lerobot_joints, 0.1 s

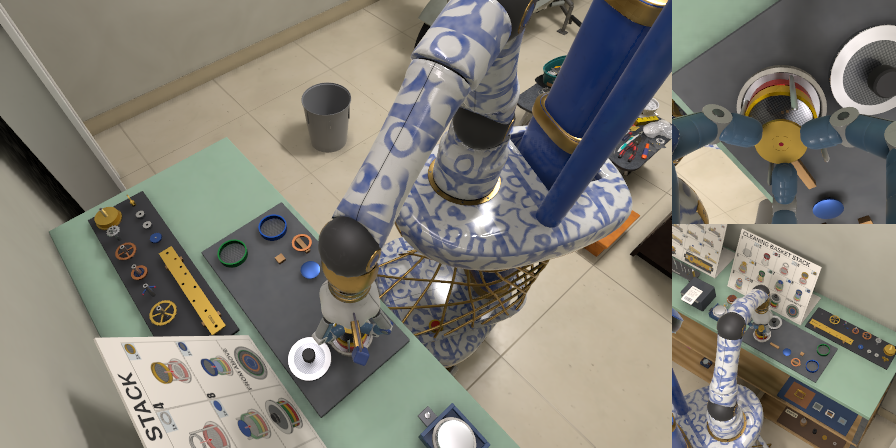R joints -39 23 -1 104 1 53 75, 411 275 61, 0 0 -100, 79 -61 0, 30, tips 0 -24 132, 18 10 132, -20 12 132. Torso joints 470. Camera 484 521 737, -13 -55 -83, -96 27 -3
{"j1.pos": -39.0, "j2.pos": 22.7, "j3.pos": -1.2, "j4.pos": 104.0, "j5.pos": 0.6, "j6.pos": 53.0, "j7.pos": 74.9, "grip.pos": 21, "thumb_x.pos": 0.0, "thumb_y.pos": -24.4, "thumb_z.pos": 132.3, "index_x.pos": 18.3, "index_y.pos": 10.1, "index_z.pos": 131.9, "middle_x.pos": -19.9, "middle_y.pos": 12.1, "middle_z.pos": 132.0, "t1.pos": 470.2}

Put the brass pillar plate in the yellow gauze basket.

{"j1.pos": -39.0, "j2.pos": 23.8, "j3.pos": -1.2, "j4.pos": 105.0, "j5.pos": 0.6, "j6.pos": 50.9, "j7.pos": 74.9, "grip.pos": 10, "thumb_x.pos": 0.0, "thumb_y.pos": -22.7, "thumb_z.pos": 131.3, "index_x.pos": 16.3, "index_y.pos": 10.1, "index_z.pos": 130.9, "middle_x.pos": -17.9, "middle_y.pos": 10.0, "middle_z.pos": 131.0, "t1.pos": 470.1}
